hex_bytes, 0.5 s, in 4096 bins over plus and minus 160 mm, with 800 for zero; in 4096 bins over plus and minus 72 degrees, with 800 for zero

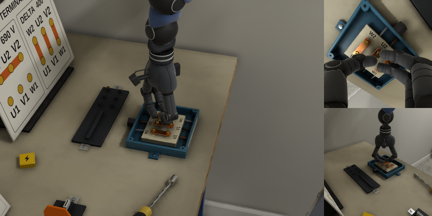R 12 875 1114, 1 100 0, -42 1 91, 1, tips 0 -13 159, 15 12 161, -15 8 159. Base. Camera 1718, 1 60 80, 100 -2 0

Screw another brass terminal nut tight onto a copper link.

80280182E7FF7FA7F8FFF800800800800800800800800800800800800
